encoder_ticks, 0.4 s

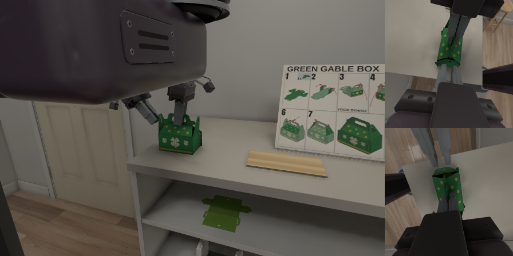R joints -19 41 38 83 33 18 -102, 427 -26 98, 0 18 -98, 100 -1 0, 6. L joints 4 58 21 93 -104 -44 12, 428 66 97, -1 -67 -74, -100 1 1, 14. Torso joints 845. Base. Camera -196 -304 290, 89 33 -30, 34 -94 -2
1837,2513,2482,2987,2423,2250,885,6,2096,2713,2284,3104,868,1552,2186,14,845,0,0,2048

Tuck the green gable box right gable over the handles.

1838,2512,2486,2983,2431,2252,876,4,2060,2706,2290,3107,904,1556,2185,14,845,0,0,2048
